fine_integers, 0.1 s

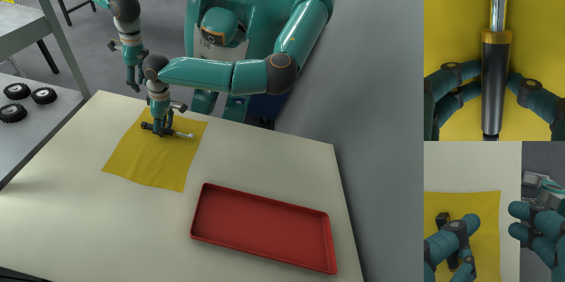R 334 -194 111, 0 0 -100, -98 -19 0, 26, tips 0 -22 145, 12 21 146, -12 21 146. L 404 -66 18, 1 0 -100, 98 18 1, 22, tips 0 19 145, 12 -19 147, -12 -19 147. Base. Camera 792 225 552, -61 -18 -77, -40 91 11
33441,-19437,11088,24189,-20009,4,2619,0,-2229,14539,1152,2099,14629,-1152,2099,14629,40409,-6587,1768,20061,24110,115,2163,0,1941,14542,1152,-1929,14660,-1151,-1935,14659,0,0,0

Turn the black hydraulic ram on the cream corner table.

33427,-19438,11077,24189,-20008,0,2665,0,-2260,14547,1151,2136,14639,-1152,2136,14639,40385,-6602,1827,20055,24108,116,2748,0,2241,14543,1151,-2329,14660,-1151,-2335,14659,-10,-2,0
